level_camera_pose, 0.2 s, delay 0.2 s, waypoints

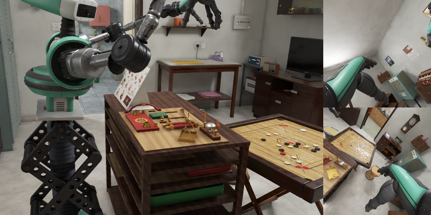R 132 18 1081, 0 100 0, 94 0 35, 96, tips 15 -12 123, 21 106 124, 4 106 125, -13 107 122, -28 104 102. L 199 -45 1389, 78 43 -45, -33 90 28, 96, tips 15 12 123, 21 -106 124, 4 -106 125, -13 -107 122, -28 -104 102. Base. Camera 563, 1 29 96, 100 -3 0
R533504520500600500594500535096t500500500i500500500m500500500r500500500l500500500 L550489597578543455467590528096t500500500i500500500m500500500r500500500l500500500 B500500500

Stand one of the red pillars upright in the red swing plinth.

L542516589525573436405531499096
